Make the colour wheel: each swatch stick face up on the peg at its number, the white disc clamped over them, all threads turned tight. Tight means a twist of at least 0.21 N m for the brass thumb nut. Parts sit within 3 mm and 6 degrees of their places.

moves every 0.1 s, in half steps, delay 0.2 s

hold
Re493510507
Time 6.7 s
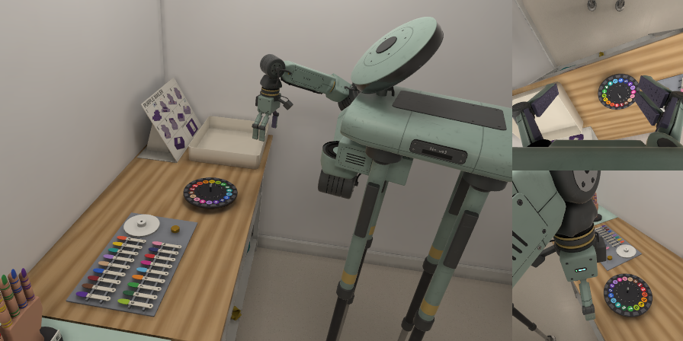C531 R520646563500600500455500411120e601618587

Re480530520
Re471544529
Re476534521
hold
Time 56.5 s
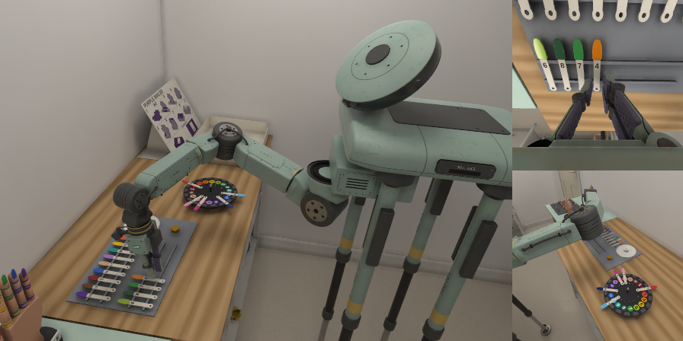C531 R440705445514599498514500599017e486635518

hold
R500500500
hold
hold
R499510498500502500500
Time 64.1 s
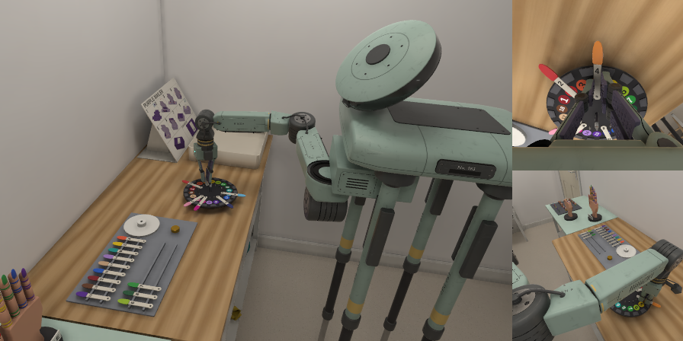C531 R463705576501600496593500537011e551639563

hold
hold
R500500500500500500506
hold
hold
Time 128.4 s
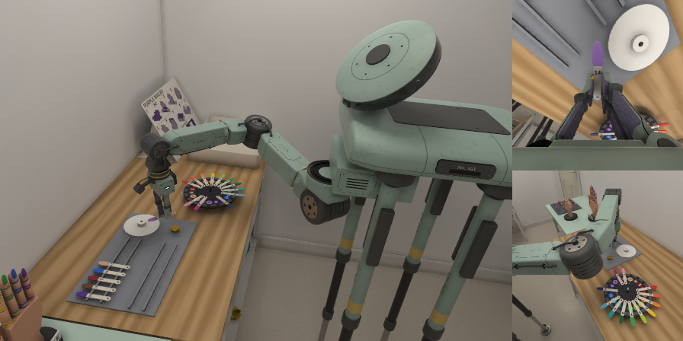C531 R442693502506600506434499575012e513638548

R585500609496426501500
R581502604497430499500
R568506587499442498500e603498518
R550510565499456498500e577486507
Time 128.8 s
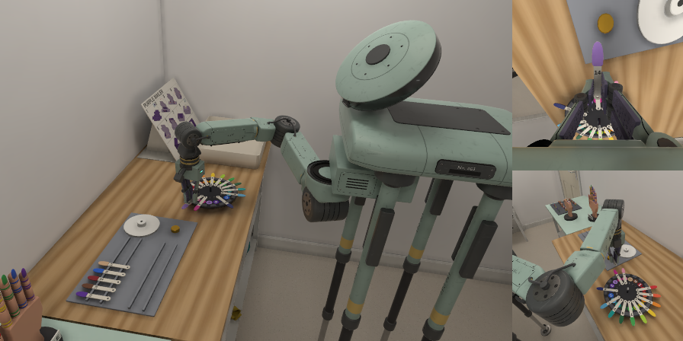C531 R457693522502600506407499537012e539643561

R530520538499474498500
R513532516499488498500
R502540503
R500538500
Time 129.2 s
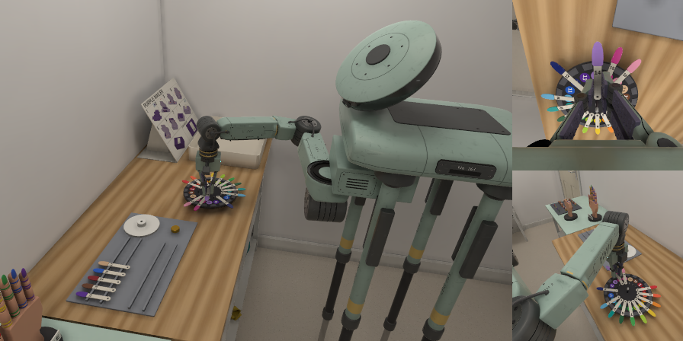C531 R470694539500600505400500499012e556644564

R500526500
R500514500
R500506500
hold
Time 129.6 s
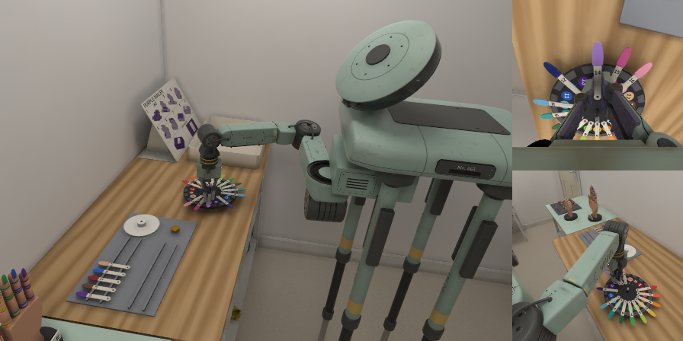C531 R471702540500600504400500497012e556647565

hold
R498504501
R498508501
R498508501
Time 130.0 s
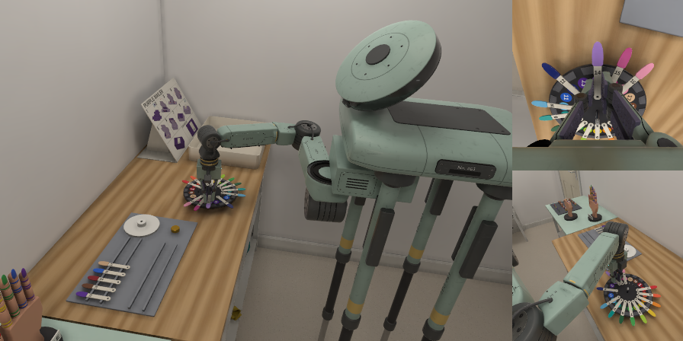C531 R471703540500600504400500497012e556647565

R498506501
R500504500
hold
hold
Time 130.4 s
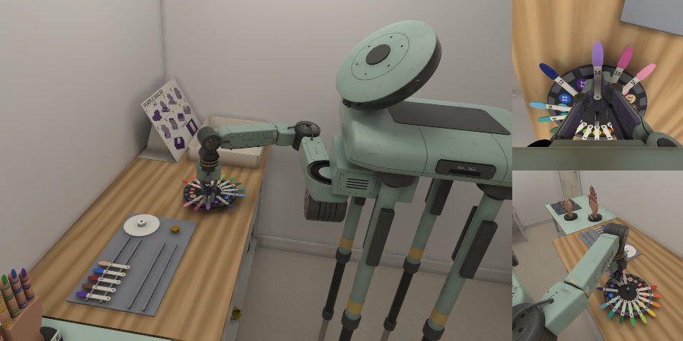C531 R470704540500600504400500497012e556648565

hold
R500500500501500502505
hold
R500500500500500500500
hold
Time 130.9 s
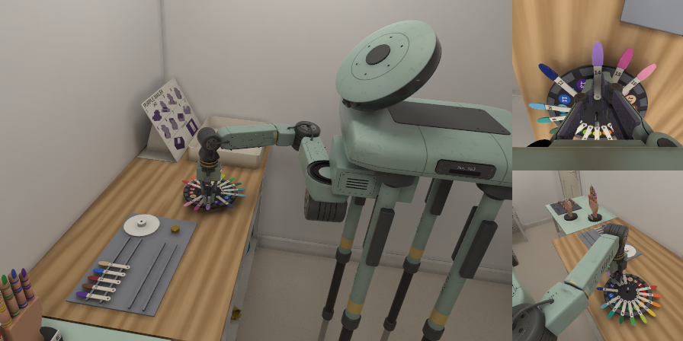C531 R470705540500600504400500497012e556648565

hold
hold
R500500500500500500494
hold
hold
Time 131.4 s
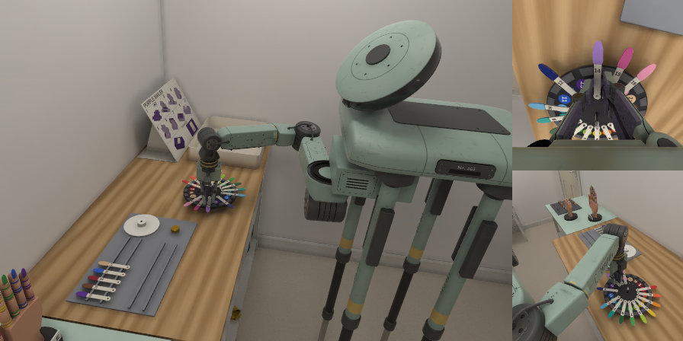C531 R470705540500600505400500497017e556648565

hold
hold
hold
R500492500500500500506
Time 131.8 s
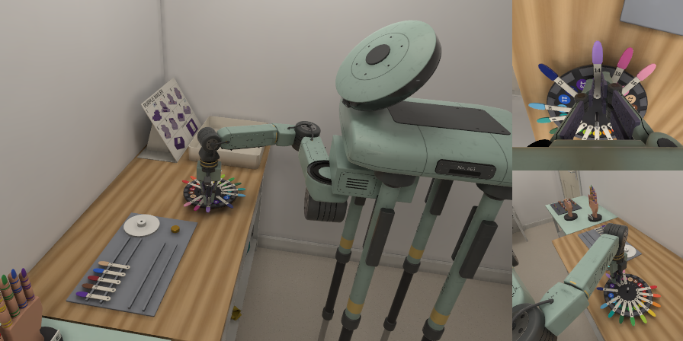C531 R470705540500600505400500497011e556648565

R499482498
R491466489500506500500
R482456476500516500500
R463454448502532499500
R444460422503548501500
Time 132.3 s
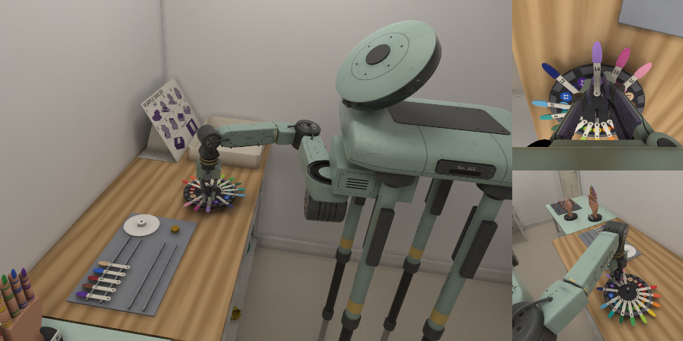C531 R470701539500600505400500499017e556646564

R426478400504560499500
R419492388503568498500
R416498385503570498500
R418500384503572501500
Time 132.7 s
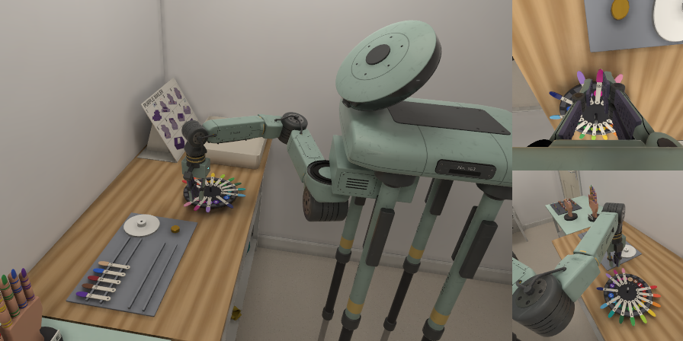C531 R459693524502600506405500530017e539638560

R415500379503574501500
R415500383502572499500
R415500383501572497500
R415502383502572499500
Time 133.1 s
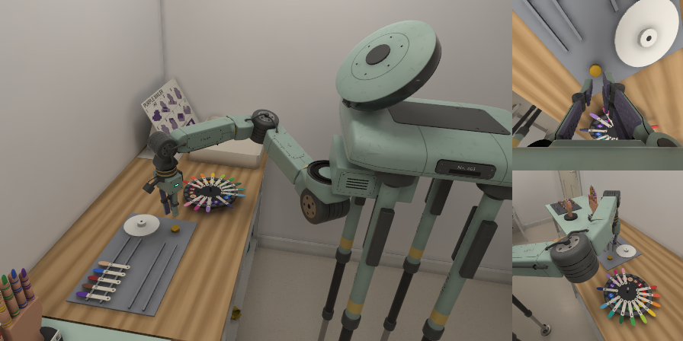C531 R442693500507600506431500573017e513633547

R415506383502572499500
R416514385501570497500
R428530399501562497500
R441546419500550500500
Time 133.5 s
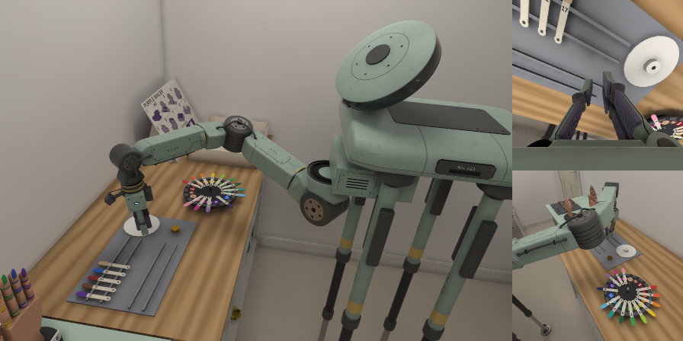C531 R427693479511599504469500595017e491633526

R462554451498534501500
R479552476498518501500
R492540496
R497524499501502502500
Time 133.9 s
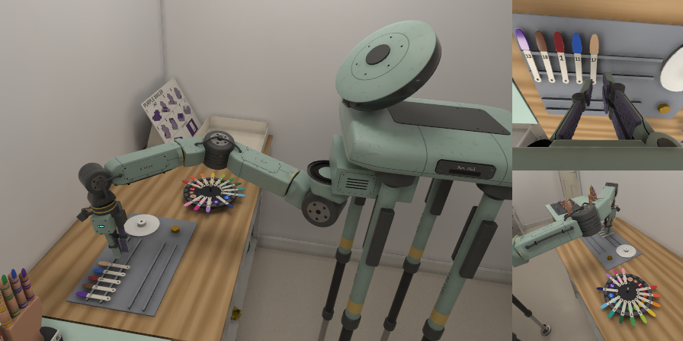C531 R413700459514599499510500600017e480639508

hold
hold
hold
R500510500
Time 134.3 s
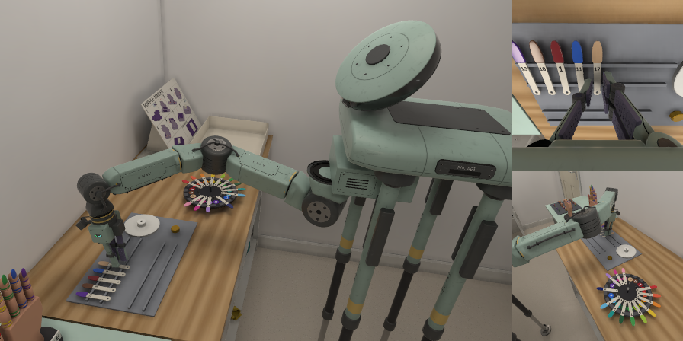C531 R411707457514599498515499599017e479642507

R500520500
R500522500
R500514500
hold
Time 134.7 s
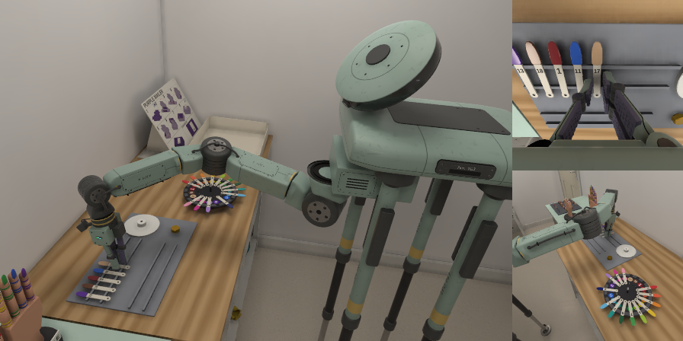C531 R411709457514599499515499599017e479643507

hold
R502504499498500501492
hold
hold
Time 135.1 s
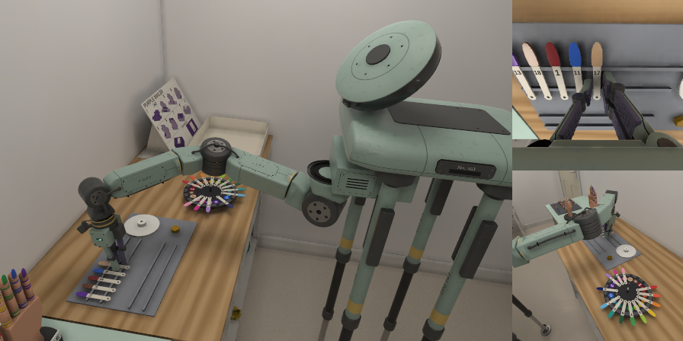C531 R411710457514599499515499599017e478644507

hold
hold
R499502498
hold
hold
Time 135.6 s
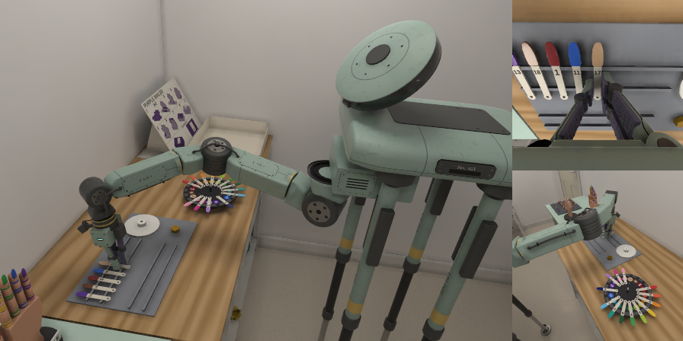C531 R412710457513599498515500599012e479644508

hold
R500492500
R501480502
R506456513500496500500
R514440529500494500500
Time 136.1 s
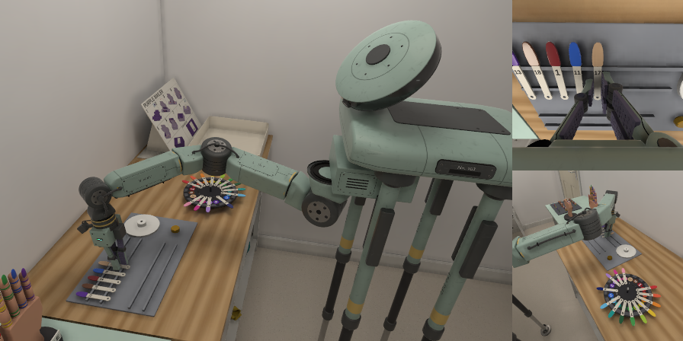C531 R411710457513599498515500599011e479644508

R527434562501488502500
R542438592501480502500
R554458618499474503500
R562476629499472503500
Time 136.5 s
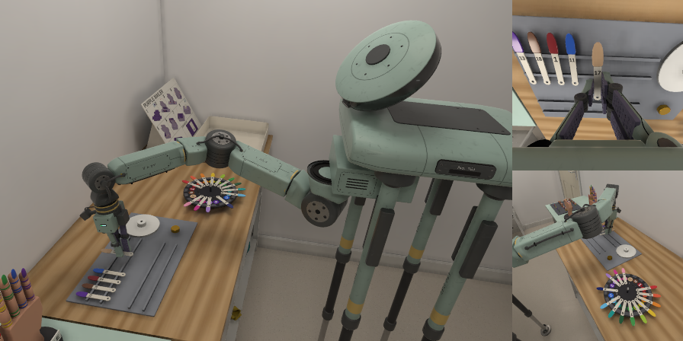C531 R414699463513599499510500600011e482637513

R564492635499470503500
R565498637499470503500
R564502635499470503500
R564502635499470503500
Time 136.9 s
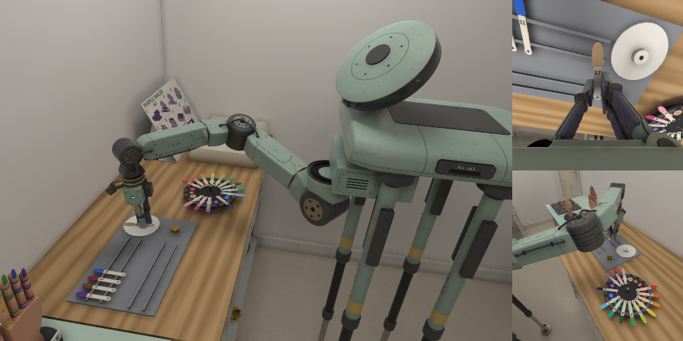C531 R426693489510600501490500600011e498632534

R563502638499470503500
R564500635499470503500
R562500634500470500500
R559500624500472500500
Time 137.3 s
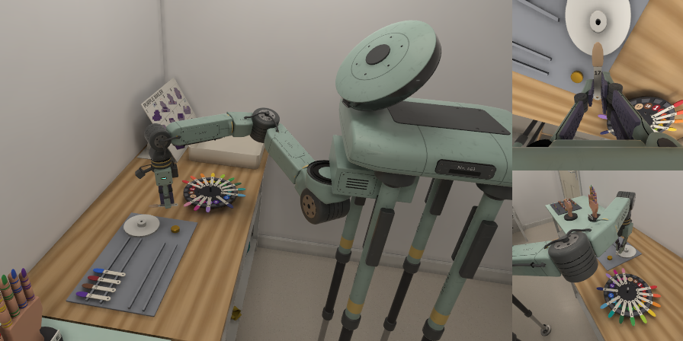C531 R439693517506600502469500595011e519633550

R548506605498478501500
R538510578499484503500
R521522546501490502500
R508532519e508526509
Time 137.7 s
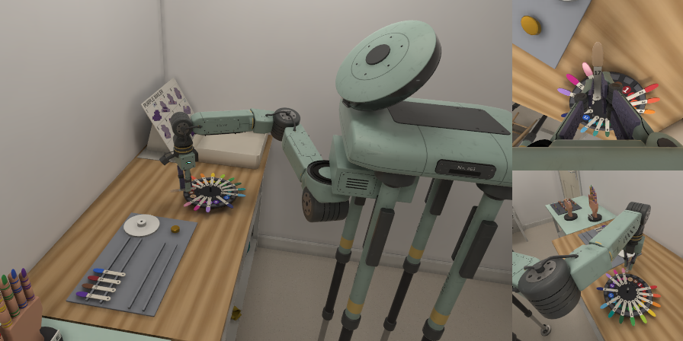C531 R451693543504600502452500587011e537635559

R501540504502498499500e499524506
R500538500
R500526500
R500514500
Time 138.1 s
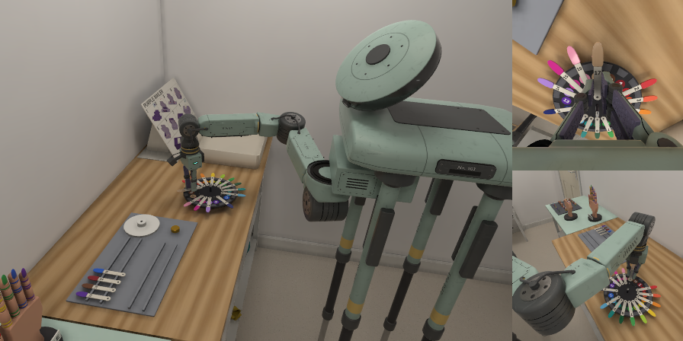C531 R454698549503600502448500585011e541639561

hold
hold
R500500500
hold
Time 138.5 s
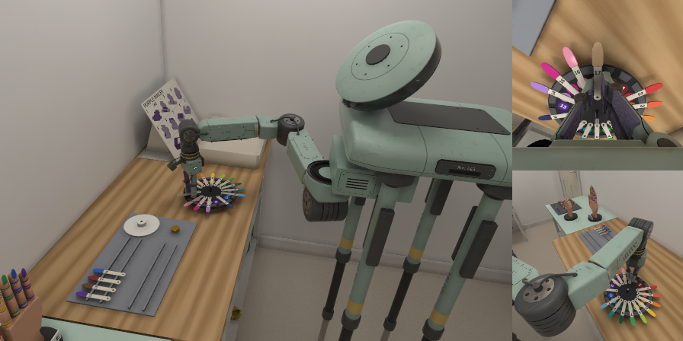C531 R454703549504600503447500585011e541641561

hold
R499504498
R499508498
R499510498
R500508500
hold
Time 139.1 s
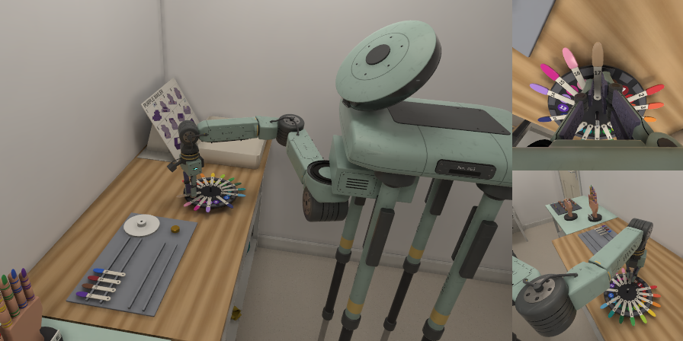C531 R454704549504600503447500585011e541641561

hold
hold
R500500500500500500505
hold
hold
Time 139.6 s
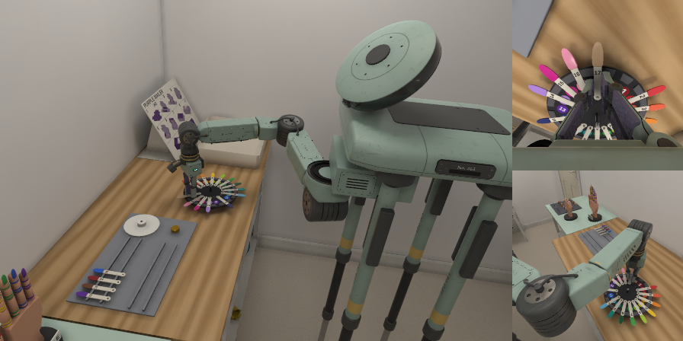C531 R454705549504600503447500585011e541642561

hold
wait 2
R500492500
R499482498
R495466489500502500500
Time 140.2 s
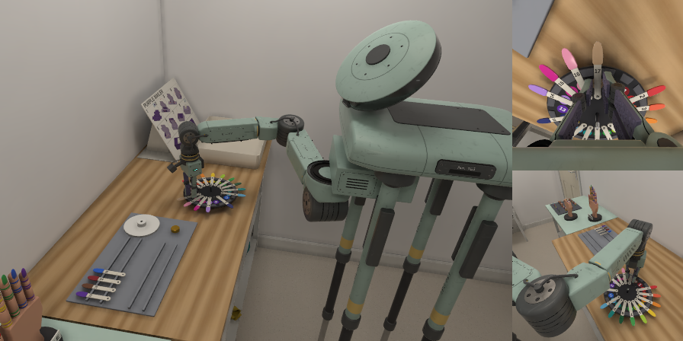C531 R454705549503600503447500585017e541642561

R489456473500506500500
R476456446499512498500
R463462419501516497500
R451476393502522496500
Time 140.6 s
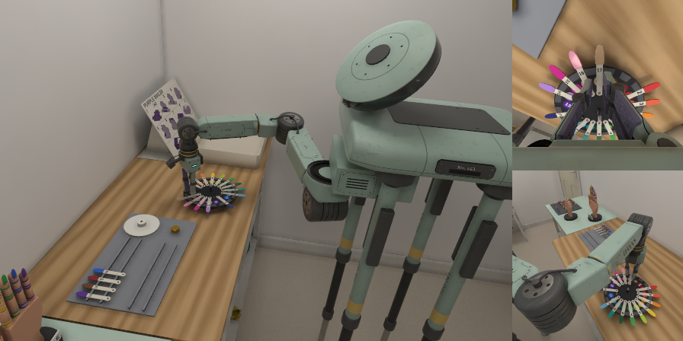C531 R453699546503600503449499586017e540638560

R449490383502524496500
R444498376501526497500
R445500378501524497500
R446500380501524497500
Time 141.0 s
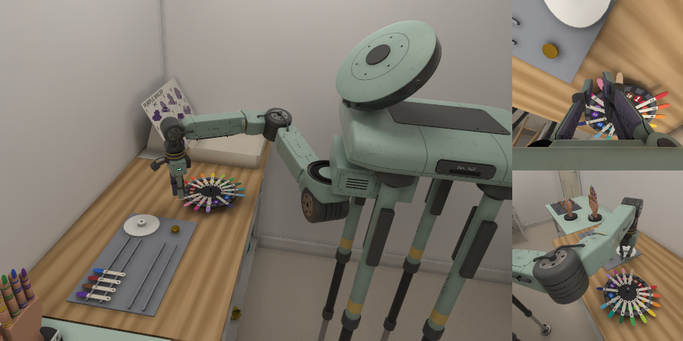C531 R445693529506600503460500592017e525634554

R446500380501524497500
R445500378499526498500
R445500378499526498500
R446500375499526498500
